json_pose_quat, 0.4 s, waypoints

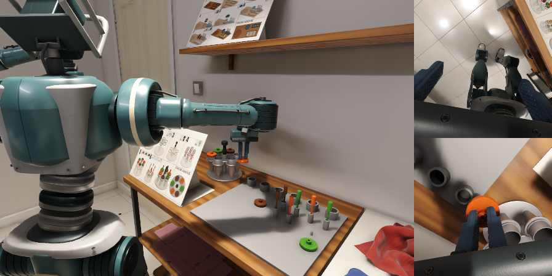R 412 -507 147, -1 1 -100, -17 99 1, 13. L 309 170 389, 0 0 -100, 0 -100 0, 110. Base. Camera -552 -432 511, 96 8 -28, 8 -100 -1
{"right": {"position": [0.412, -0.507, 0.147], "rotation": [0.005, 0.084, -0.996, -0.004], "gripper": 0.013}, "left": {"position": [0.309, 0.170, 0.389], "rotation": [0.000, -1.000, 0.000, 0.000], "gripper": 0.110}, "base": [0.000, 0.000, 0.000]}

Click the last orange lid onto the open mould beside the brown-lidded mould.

{"right": {"position": [0.503, -0.492, 0.164], "rotation": [0.006, -0.062, -0.998, 0.001], "gripper": 0.000}}
